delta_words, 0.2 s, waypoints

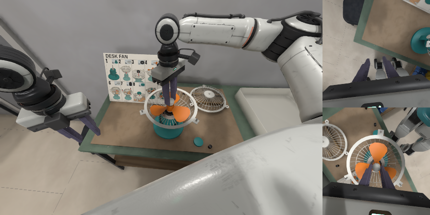R 40 351 326, 9 99 -7, -67 0 -75, 30. L -259 360 164, 0 100 0, 91 0 42, 49. Base. Head -21 51. Camera 580, 0 78 63, 100 0 0

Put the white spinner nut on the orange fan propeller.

R right 1 near 1 cw 29 tipright 1 close 30 L right 1 up 1 tipright 1 B500500500
